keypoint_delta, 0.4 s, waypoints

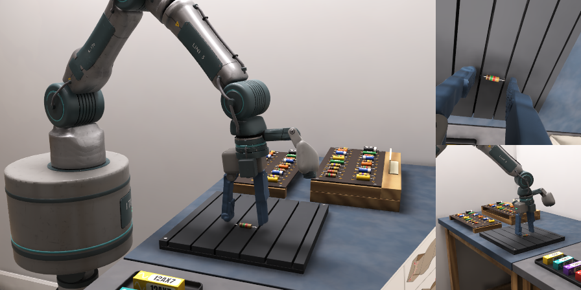R 84 366 892, 12 99 -5, 92 -13 -36, 60. Camera 394, 0 23 97, 100 1 0

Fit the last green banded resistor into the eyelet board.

R500515500
